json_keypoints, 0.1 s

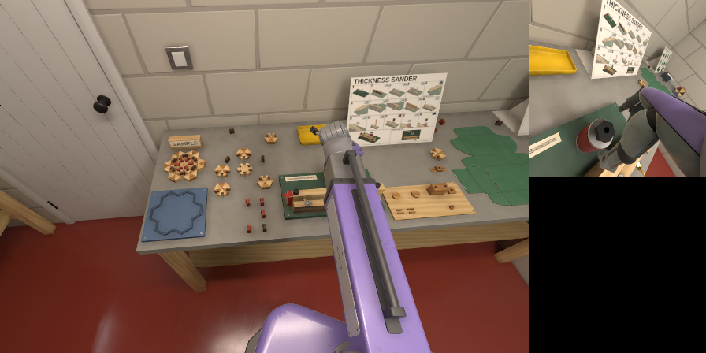R 660 129 157, 0 0 -100, 82 -58 0, 47, tips 15 2 122, 15 93 122, 6 36 86, -8 32 78, -18 32 70. Base. Camera 26 197 828, 57 20 -80, 33 -94 0
{"arm": {"points": [660.1, 129.2, 277.4, 632.4, 148.3, 157.4, 687.4, 109.3, 157.4], "thumb": [15.1, 2.0, 122.0], "index": [15.3, 92.7, 121.6], "middle": [6.3, 36.2, 86.5], "ring": [-8.3, 31.6, 77.9], "little": [-18.3, 32.1, 70.0]}, "base": [0.0, 0.0, 0.000]}

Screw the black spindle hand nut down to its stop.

{"arm": {"points": [644.1, 121.9, 309.9, 615.1, 141.8, 189.9, 672.4, 100.9, 189.9], "thumb": [15.3, -0.3, 121.9], "index": [15.3, 94.5, 121.5], "middle": [6.3, 36.3, 86.6], "ring": [-8.3, 31.6, 77.3], "little": [-17.6, 31.8, 70.2]}, "base": [0.0, 0.1, 0.000]}
